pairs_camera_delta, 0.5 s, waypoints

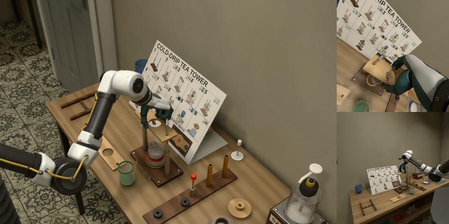R -45 32 1350, -4 80 60, 80 -33 49, 54, tips 15 13 124, 22 83 126, 4 83 126, -10 43 57, -22 42 52. Base. Camera 1148, 0 -74 -67

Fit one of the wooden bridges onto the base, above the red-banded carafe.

position x=+0 y=+21 z=+20 rotation rx=+0.5 ry=-0.3 rz=+1.1 grip=-14 thumb thumb_x=+0 thumb_y=+7 thumb_z=+0 index index_x=+0 index_y=-4 index_z=+0 middle middle_x=+0 middle_y=-3 middle_z=-1 ring ring_x=+1 ring_y=-1 ring_z=+0 little little_x=+0 little_y=+0 little_z=-1 | base forward=+0 left=+0 turn_left=+0.0
